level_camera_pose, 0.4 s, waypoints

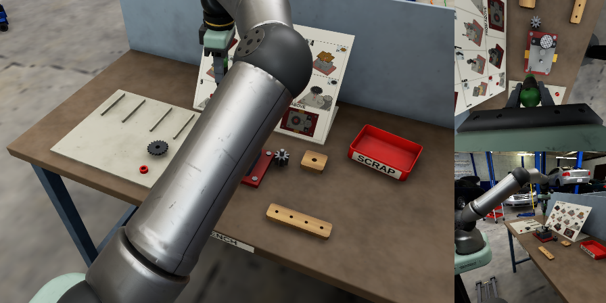R -20 494 767, 0 100 0, -22 0 -98, 33. Camera 741, -1 70 71, 100 1 0
R495624442500600500478500402033

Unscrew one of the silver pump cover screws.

R495624441500600500409500458000
